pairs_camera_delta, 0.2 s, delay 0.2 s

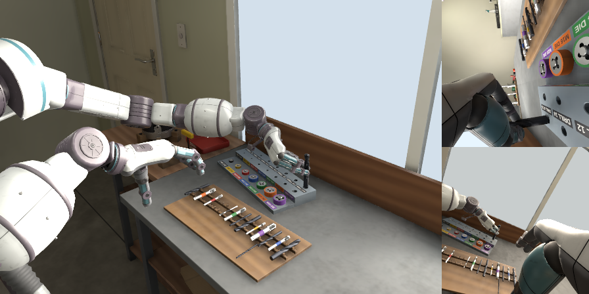R -119 86 996, 31 68 66, 81 -56 19, 119, tips 21 -14 152, 30 130 154, 6 130 154. L 278 73 1375, 86 50 -3, 23 -34 91, 2, tips 23 -42 153, 24 -73 154, 9 -56 79. Base. Camera 790, -5 -90 -44

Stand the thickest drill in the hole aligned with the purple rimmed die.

R: position x=+0 y=+0 z=+0 thumb thumb_x=+0 thumb_y=+0 thumb_z=+0 index index_x=+0 index_y=+0 index_z=+0 middle middle_x=+0 middle_y=+0 middle_z=+0 | L: position x=-1 y=+2 z=+1 rotation rx=-0.2 ry=-0.1 rz=+0.3 grip=-2 thumb thumb_x=+1 thumb_y=-14 thumb_z=-4 index index_x=+3 index_y=+14 index_z=-5 middle middle_x=+0 middle_y=+0 middle_z=+0 | base forward=+0 left=+0 turn_left=+0.0
